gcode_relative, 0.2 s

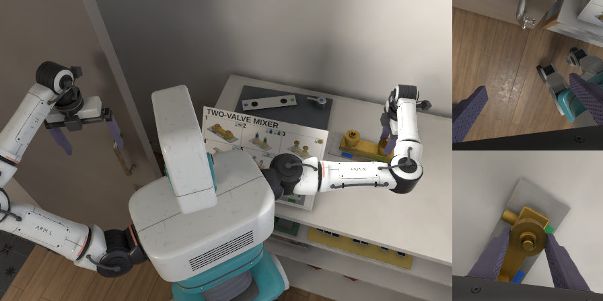R 148 -718 76, 1 0 -100, -89 45 0, 54. L 330 191 444, 0 0 -100, -34 -94 0, 128. Base. Camera -459 91 1337, 55 -19 -81, -43 -90 -8

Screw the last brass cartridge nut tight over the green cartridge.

T1 G91 G1 X0.0 Y0.0 Z0.0 A0.0 B0.1 C-25.8 S43.5
